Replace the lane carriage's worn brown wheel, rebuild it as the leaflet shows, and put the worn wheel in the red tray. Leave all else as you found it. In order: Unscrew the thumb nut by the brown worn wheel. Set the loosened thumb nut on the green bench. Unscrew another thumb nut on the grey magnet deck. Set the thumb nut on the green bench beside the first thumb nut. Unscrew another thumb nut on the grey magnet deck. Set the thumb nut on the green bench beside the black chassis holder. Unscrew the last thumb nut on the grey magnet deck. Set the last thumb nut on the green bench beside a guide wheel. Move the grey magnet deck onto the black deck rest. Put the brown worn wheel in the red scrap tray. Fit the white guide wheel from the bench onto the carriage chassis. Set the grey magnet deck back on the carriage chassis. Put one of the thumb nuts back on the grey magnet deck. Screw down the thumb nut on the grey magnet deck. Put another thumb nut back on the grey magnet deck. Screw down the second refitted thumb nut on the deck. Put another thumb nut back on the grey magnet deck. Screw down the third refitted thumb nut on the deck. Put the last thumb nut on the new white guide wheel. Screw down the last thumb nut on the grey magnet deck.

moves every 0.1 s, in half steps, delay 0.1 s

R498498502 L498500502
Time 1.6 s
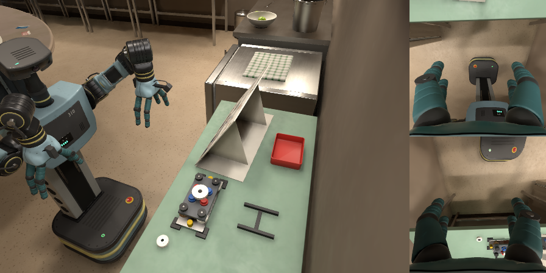C542 R389637368500600500540500592112t519434631i519566631m481566631r481434631e317602353 L448632433500600500460500408111t519566631i519434631m481434631r481566631e421612496

R498496502 L498496502
R498488502e502488500 L498488502e500490498
R498476502e502476500 L498476502e500476498
R498460502e502460500 L498460504e502462500
R498446502e502448500 L498448504e500450498
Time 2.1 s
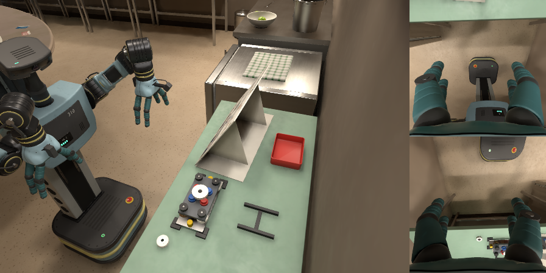C542 R389635368500600500540500592112t519434631i519566631m481566631r481434631e317600353 L448630433500600500460500408111t519566631i519434631m481434631r481566631e421609496

R500434502e504440502 L500434504e498442494
R500428504e504436504 L500430502e496438492
R500430504e504436504 L500428502e496436492
R498434502e504438502 L498434502e498438496
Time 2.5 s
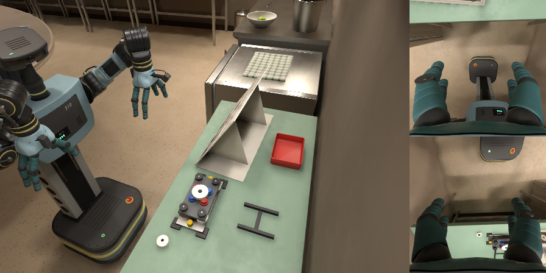C542 R389625368500600500540500592112t519434631i519566631m481566631r481434631e317590353 L449620434500600500460500408111t519566631i519434631m481434631r481566631e421600495

R498436502e502440500 L498436502e498440496
R498440502e502442500 L498442502e500442498
R498440502e502442500 L498442502e500442498
R498440502e502442500 L498440502e500442498
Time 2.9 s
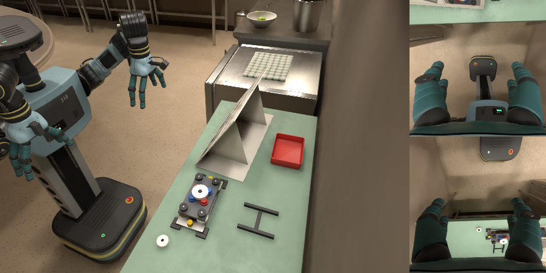C542 R389615368500600500540500592112t519434631i519566631m481566631r481434631e317581353 L449610434500600500460500408111t519566631i519434631m481434631r481566631e420590495

R498442502e502440500 L498442502e502442500
R500438502e502438500 L498438502e500440498
R500440502e502438500 L498440502e502440498
R500436502e504438500 L498436504e500440498
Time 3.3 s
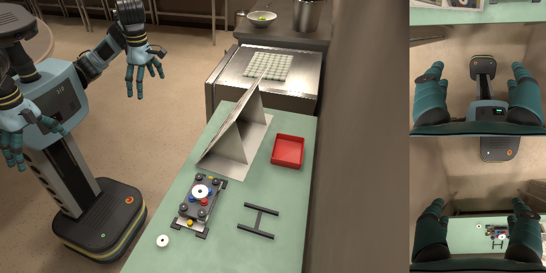C542 R389606368500600500540500592112t519434631i519566631m481566631r481434631e317572353 L448601433500600500460500408111t519566631i519434631m481434631r481566631e420581495

R498440504e502440500 L498440504e500442498
R498440504e502442500 L498440504e500442498
R498442504e502442500 L498444502e500444498
R498442502e502442500 L498442502e500444498
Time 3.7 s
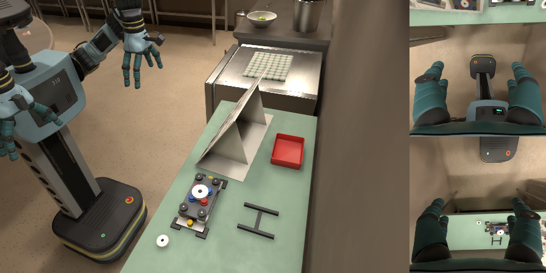C542 R389597368500600500540500592112t519434631i519566631m481566631r481434631e317563353 L448592434500600500460500408111t519566631i519434631m481434631r481566631e420572495

R498444502e502442500 L500444502e502444500
R498450502e500444496 L500450502e504446504
R498460502e500452496 L498460502e506454506
hold
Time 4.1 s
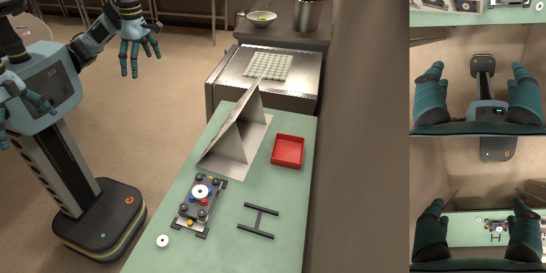C542 R389589368500600500540500592112t519434631i519566631m481566631r481434631e317554353 L449584433500600500460500408111t519566631i519434631m481434631r481566631e421563496

L498486504
hold
hold
hold
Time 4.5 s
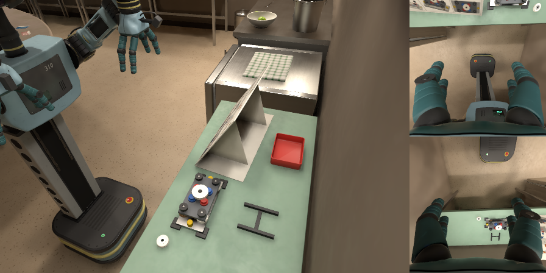C542 R389587368500600500540500592112t519434631i519566631m481566631r481434631e317553353 L449582433500600500460500408111t519566631i519434631m481434631r481566631e421562496

R498496504
hold
hold
B503501500
B509502501
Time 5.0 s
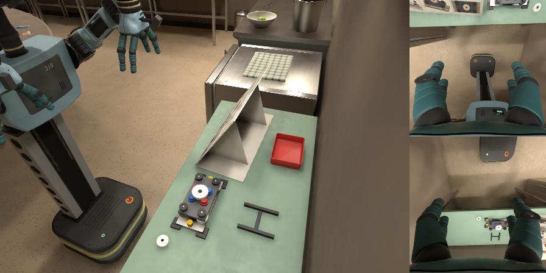C542 R389587368500600500540500592112t519434631i519566631m481566631r481434631e317552353 L449582433500600500460500408111t519566631i519434631m481434631r481566631e421562496

B518505501
B526507501
B534509502
B541511503
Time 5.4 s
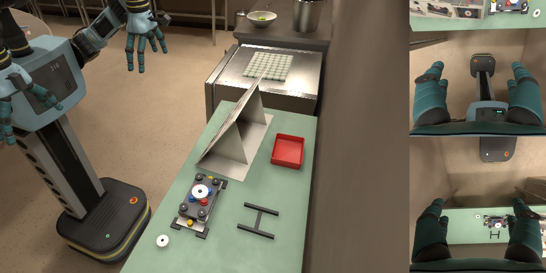C542 R400587367500600500539500592112t519434631i519566631m481566631r481434631e328552351 L459582432500600500461500408111t519566631i519434631m481434631r481566631e431562494

B548513503
B552514502
B555515503
B558515503
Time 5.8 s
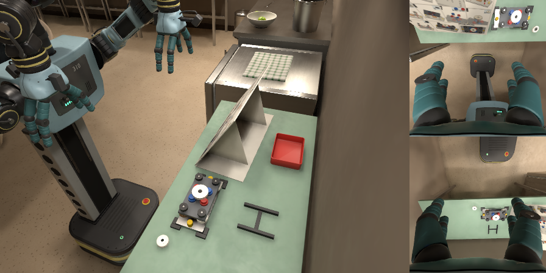C542 R422587364500600500539500592112t519434631i519566631m481566631r481434631e351552348 L481582430500600500462500408111t519566631i519434631m481434631r481566631e453562492

B559516503
B558516503
B556515503
B553514503
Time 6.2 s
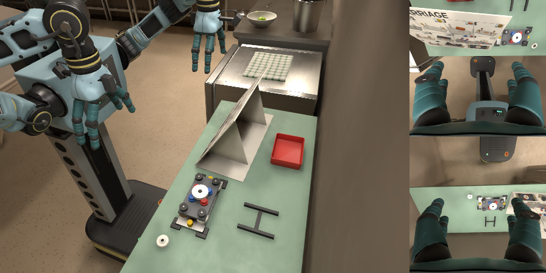C542 R448587362500600500538500593112t519434631i519566631m481566631r481434631e376552345 L506582428500600500462500407111t519566631i519434631m481434631r481566631e477562490

B548513503
B542511503
B536509502
B529507501
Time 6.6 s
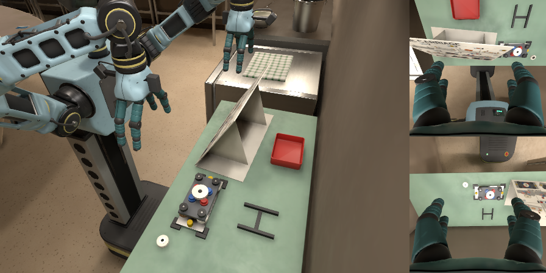C542 R467587360500600500537500593112t519434631i519566631m481566631r481434631e395552342 L525582427500600500463500407111t519566631i519434631m481434631r481566631e495562489

B520506501
B511503501
hold
hold
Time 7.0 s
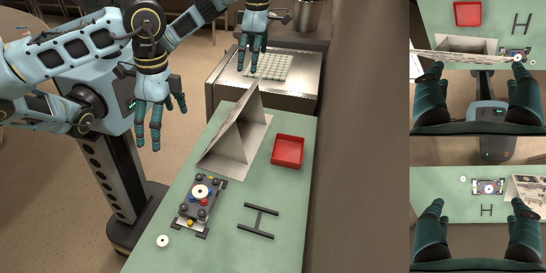C542 R474587359500600500537500593112t519434631i519566631m481566631r481434631e401552341 L531582427500600500463500407111t519566631i519434631m481434631r481566631e501561488

hold
hold
hold
hold
